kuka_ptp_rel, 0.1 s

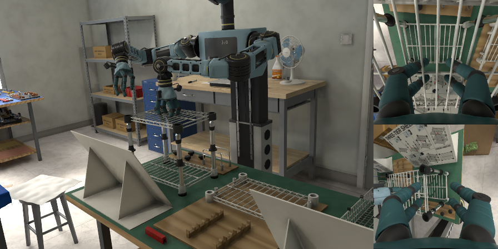R joints 48 71 -38 110 95 -72 127, 507 -259 376, 34 47 -82, -1 -87 -50, 53, tips 19 -35 131, 19 35 131, -19 35 131, -19 -35 131. L joints 76 12 -80 82 75 -96 -20, 478 -3 272, 0 2 -100, -3 100 2, 30, tips 18 26 130, 19 -20 129, -19 -20 130, -19 26 130. Torso joints 829. Base. Camera 1423 1076 627, -67 -69 -26, -70 71 -7

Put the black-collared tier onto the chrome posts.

L: PTP_REL {A1 -0.27, A2 -0.05, A3 -0.17, A4 -0.08, A5 -0.23, A6 0.27, A7 0.00}
L: GRIP(15.1)
